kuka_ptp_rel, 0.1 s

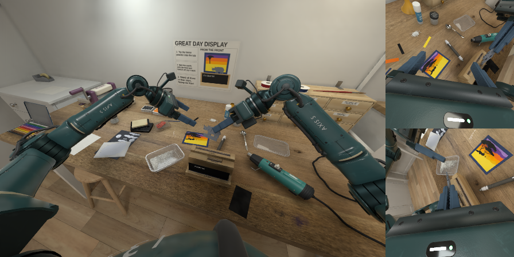R joints 66 24 -48 95 -84 84 4, 462 13 183, -9 72 -68, 83 -33 -46, 3. L joints 62 48 -47 100 -86 65 -21, 538 130 175, 33 -71 -62, -89 -45 3, 110. Torso joints 267. Base. Camera 114 19 447, 77 17 -61, 22 -98 0

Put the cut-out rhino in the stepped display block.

R: PTP_REL {A1 -0.06, A2 1.15, A3 -0.62, A4 2.93, A5 -1.10, A6 0.67, A7 -2.62}
R: GRIP(0.0)
L: PTP_REL {A1 0.69, A2 -3.02, A3 -1.32, A4 -5.53, A5 1.08, A6 2.66, A7 -7.27}
